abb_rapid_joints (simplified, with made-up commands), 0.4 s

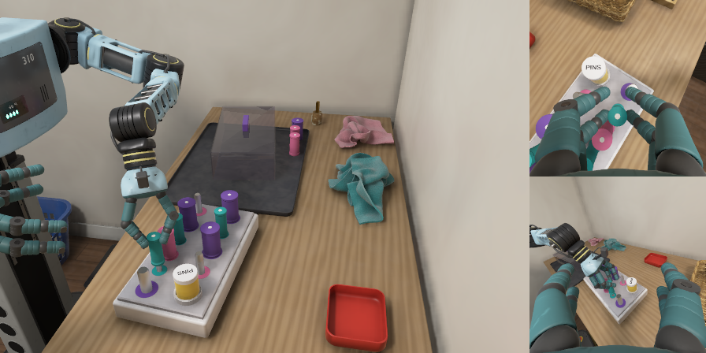R joints -11 41 44 121 -71 78 -122, 426 -321 323, 60 76 -26, 74 -65 -17, 112, tips 19 -66 131, 19 66 131, -19 66 131, -19 -66 131. L joints 76 3 -83 83 -117 66 -67, 488 -164 152, 28 -43 -86, -84 -54 0, 19, tips 19 17 131, 19 -18 131, -19 -19 131, -19 18 131. Torso joints 703. Base. Camera 864 -713 682, -23 82 -53, 96 27 -1
T_ROB_R: MoveAbsJ [-10.5,40.6,43.7,121.5,-70.6,78.4,-122.0], v10, fine, tool0;
T_ROB_R: g_MoveTo 111.7;
T_ROB_R: Set_thumb [18.6,-65.9,131.2];
T_ROB_R: Set_index [18.6,65.7,131.2];
T_ROB_R: Set_middle [-18.6,65.7,131.2];
T_ROB_R: Set_ring [-18.6,-65.7,131.2];
T_ROB_L: MoveAbsJ [75.8,3.4,-83.0,83.4,-116.7,65.7,-66.7], v10, fine, tool0;
T_ROB_L: g_MoveTo 18.9;
T_ROB_L: Set_thumb [18.6,17.4,131.0];
T_ROB_L: Set_index [18.6,-17.7,131.0];
T_ROB_L: Set_middle [-18.6,-18.5,131.3];
T_ROB_L: Set_ring [-18.6,18.3,131.3];
Set_torso [703.0];
Set_base [0.0,0.0,0.0];

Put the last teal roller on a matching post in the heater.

T_ROB_L: MoveAbsJ [73.7,3.3,-84.8,82.4,-118.5,63.2,-66.6], v60, fine, tool0;
T_ROB_L: g_MoveTo 34.6;
T_ROB_L: Set_thumb [18.6,26.4,131.0];
T_ROB_L: Set_index [18.6,-26.7,131.0];
T_ROB_L: Set_middle [-18.6,-13.3,127.1];
T_ROB_L: Set_ring [-18.6,13.3,127.2];
Set_base [-0.2,-0.3,0.0];
